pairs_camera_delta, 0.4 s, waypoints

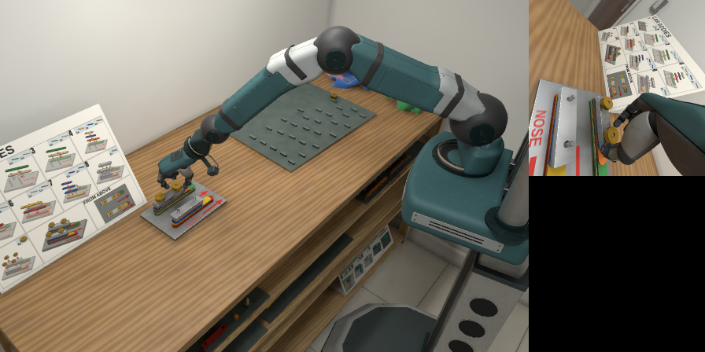R -244 26 1301, -6 62 78, -100 2 -9, 21, tips 15 22 124, 15 72 125, 7 44 74. Base. Camera 924, 3 -77 -64

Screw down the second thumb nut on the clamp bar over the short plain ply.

position x=+1 y=+1 z=+0 rotation rx=+7.3 ry=-6.8 rz=-4.9 grip=+1 thumb thumb_x=+0 thumb_y=+0 thumb_z=+0 index index_x=+0 index_y=+0 index_z=+0 middle middle_x=+0 middle_y=+0 middle_z=+0 | base forward=+0 left=+0 turn_left=+0.0
